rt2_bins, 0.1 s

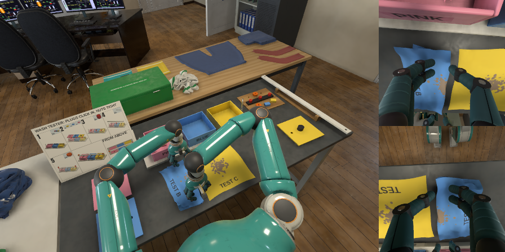R 335 -60 57, -1 0 -100, -1 100 0, 26, tips 0 -22 145, 12 21 147, -12 21 146. L 527 -59 56, 0 -1 -100, 1 -100 1, 26, tips 0 22 146, 12 -21 146, -12 -21 147. Base. Camera -13 68 850, 66 -24 -71, -42 -90 -9

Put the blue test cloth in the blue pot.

0 129 127 128 128 128 132 202 128 128 128 128 128 128 128 128 128 128 129 128 128 128 132 202 128 128 128 128 128 128 128 128 128 128 128 128
